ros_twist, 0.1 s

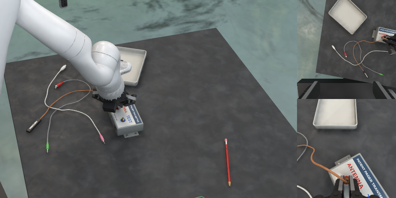R 534 -174 912, 33 38 -86, 76 -65 0, 8. L 458 39 1180, 0 0 -100, 0 -100 0, 85. Camera 37 -1129 1903, 40 63 -67, 86 -51 4

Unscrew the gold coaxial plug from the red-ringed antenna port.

right_twist: {linear: {x: 0.011, y: -0.007, z: 0.004}, angular: {x: -0.02, y: -0.03, z: 0.96}}
right_gripper: {position: 0.007}
left_twist: {linear: {x: 0.000, y: 0.000, z: 0.000}, angular: {x: 0.00, y: 0.00, z: 0.00}}
left_gripper: {position: 0.085}
